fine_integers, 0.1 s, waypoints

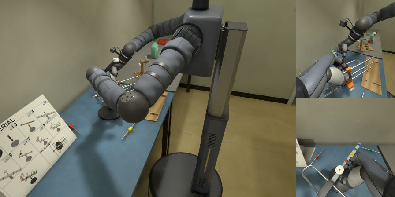R 500 60 205, -3 53 -84, 92 -31 -23, 16, tips 15 25 124, 15 68 126, 6 44 74, -10 40 66, -21 39 60. L 397 169 265, -34 -46 -82, -71 70 -10, 1, tips 26 -37 124, 23 -56 125, 5 -51 124, -10 -43 56, -22 -42 51. Camera -51 993 792, 27 -79 -55, -95 -32 0
49964,5978,20501,-21786,-14702,-3896,1551,1506,2536,12402,1507,6821,12592,645,4352,7406,-976,4005,6614,-2116,3903,5962,39688,16912,26452,9644,-24053,4241,101,2630,-3730,12379,2276,-5571,12496,465,-5091,12378,-970,-4300,5560,-2188,-4177,5109

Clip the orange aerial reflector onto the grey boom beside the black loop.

49966,5973,20483,-21788,-14705,-3902,1627,1515,2523,12402,1499,6787,12590,621,4357,7456,-978,4006,6651,-2098,3899,6000,38819,17119,26423,9354,-24436,4472,0,1835,-5674,11647,2133,-4491,12077,555,-4434,12051,-983,-4300,5547,-2153,-4174,5122
